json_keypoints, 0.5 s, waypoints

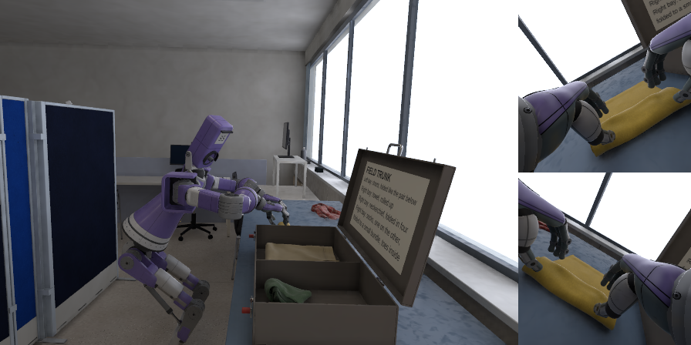R 537 -72 86, 32 18 -93, 94 9 34, 37, tips 15 21 124, 21 73 125, 4 73 125, -13 73 122. L 543 63 86, 32 -17 -93, -94 8 -33, 36, tips 15 -21 125, 21 -72 126, 4 -73 126, -13 -73 122. Base. Camera 387 -1721 543, 3 99 -12, 100 -2 3
{"right": {"points": [498.6, -92.5, 197.2, 510.7, -74.0, 75.9, 563.8, -69.1, 95.2], "thumb": [15.1, 20.9, 124.4], "index": [21.2, 72.5, 125.2], "middle": [3.8, 72.7, 125.3], "ring": [-12.7, 72.9, 122.0]}, "left": {"points": [505.5, 83.6, 197.6, 517.0, 65.1, 76.3, 569.9, 60.6, 95.0], "thumb": [14.7, -21.3, 124.6], "index": [21.3, -72.3, 125.7], "middle": [4.1, -72.6, 125.7], "ring": [-12.8, -73.2, 121.9]}, "base": [0.0, 0.0, 0.000]}

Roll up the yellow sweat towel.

{"right": {"points": [512.0, -92.0, 157.9, 517.6, -73.7, 34.5, 582.6, -67.8, 57.7], "thumb": [15.0, 14.4, 124.4], "index": [21.2, 79.3, 125.2], "middle": [3.8, 79.4, 125.3], "ring": [-12.7, 79.7, 122.1]}, "left": {"points": [512.0, 86.1, 157.3, 517.5, 68.2, 33.8, 582.7, 62.4, 57.1], "thumb": [14.6, -14.3, 124.6], "index": [21.3, -79.6, 125.7], "middle": [4.1, -79.8, 125.7], "ring": [-12.8, -80.4, 122.0]}, "base": [-0.1, -0.1, 0.000]}
